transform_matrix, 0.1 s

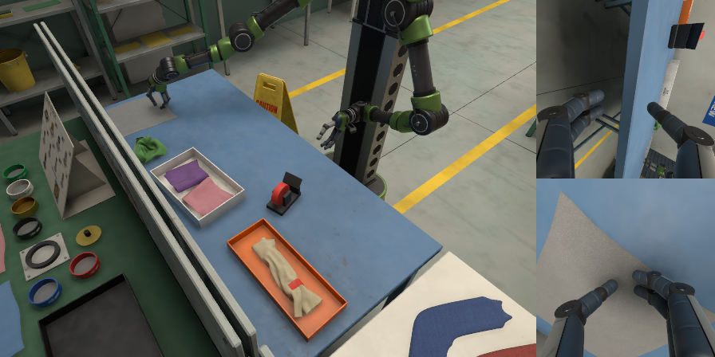R 743 -587 20, 12 -16 -98, -60 77 -20, 20, tips 0 -19 146, 12 18 146, -12 18 146. L 302 115 5, 87 0 -50, 50 0 87, 59, tips 0 39 145, 12 -38 147, -12 -37 147. Base. Camera 1140 888 944, -40 -57 -72, -80 60 -3
right matrix: -0.789 -0.603 0.122 0.743 -0.615 0.772 -0.164 -0.587 0.005 -0.204 -0.979 0.020; gripper: 0.020; thumb: 0.000 -0.019 0.146; index: 0.012 0.018 0.146; middle: -0.012 0.018 0.146
left matrix: -0.004 0.501 0.865 0.302 1.000 0.002 0.004 0.115 0.000 0.865 -0.501 0.005; gripper: 0.059; thumb: 0.000 0.039 0.145; index: 0.012 -0.038 0.147; middle: -0.012 -0.037 0.147
base: 0.000 0.000 0.000

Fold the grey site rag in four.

right matrix: -0.789 -0.602 0.121 0.743 -0.614 0.772 -0.164 -0.587 0.005 -0.204 -0.979 0.016; gripper: 0.021; thumb: 0.000 -0.020 0.146; index: 0.012 0.019 0.146; middle: -0.012 0.019 0.146
left thumb: 0.000 0.039 0.146
